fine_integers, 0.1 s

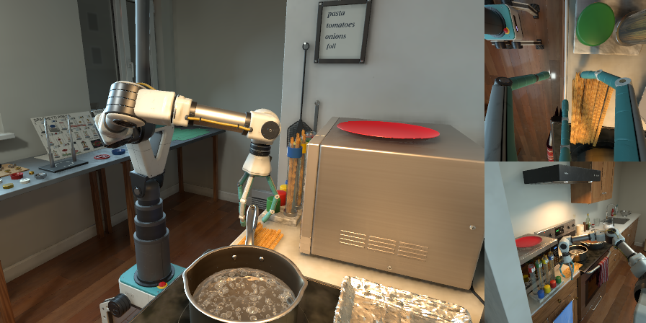R 607 -218 951, -10 -6 -99, 86 -50 -5, 74, tips 0 -43 199, 38 22 199, -38 22 199. Base. Camera 949 -994 1384, -41 86 -29, 90 44 2
60700,-21795,95144,27099,15700,-1797,7400,0,-4319,19918,3782,2180,19930,-3751,2174,19937,0,0,0

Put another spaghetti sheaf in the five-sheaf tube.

60525,-22023,94406,27317,15365,-1808,7400,0,-4255,19910,3826,2143,19986,-3747,2174,19913,-2,-10,0
